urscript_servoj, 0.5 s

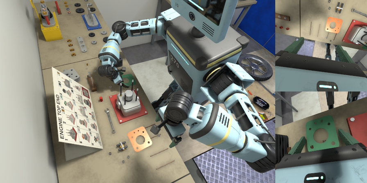R joints 93 33 -96 89 -73 101 -121, 371 -193 23, -64 -8 -76, 0 99 -11, 110. L joints 134 66 -94 116 -72 102 -128, 397 330 289, 0 0 -100, 0 -100 0, 110. Torso joints 466. Base. Camera 653 505 920, -30 -51 -81, -91 39 8
servoj([1.6188, 0.5828, -1.6841, 1.5504, -1.2737, 1.7658, -2.1156]) # right
rq_move(0) # right
servoj([2.3434, 1.1594, -1.6438, 2.0303, -1.2635, 1.7870, -2.2390]) # left
rq_move(0) # left
set_torso([0.466])
set_base([0.000, 0.000, 0.0000])

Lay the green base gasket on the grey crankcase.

servoj([1.5966, 0.6266, -1.6582, 1.5613, -1.2701, 1.7296, -2.1887]) # right
